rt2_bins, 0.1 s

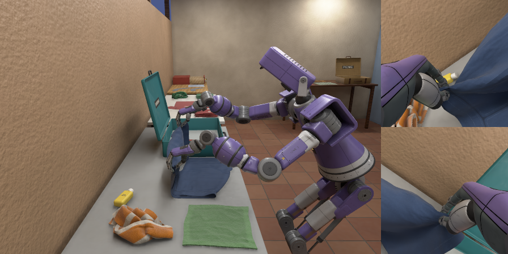R 714 -235 237, 26 -10 -96, 96 -6 26, 0, tips 18 48 121, 21 62 127, 3 54 123, -12 52 122. L 728 146 139, 30 0 -95, -95 1 -30, 0, tips 16 -46 121, 21 -61 126, 3 -57 125, -12 -53 122. Base. Camera 611 1325 683, 3 -96 -28, -100 -3 -2

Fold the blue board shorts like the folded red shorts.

0 118 128 125 128 127 128 255 128 128 128 128 128 128 128 128 128 128 128 128 123 128 127 128 125 128 255 128 128 128 128 128 128 128 128 128 128 128 128 128 128 128
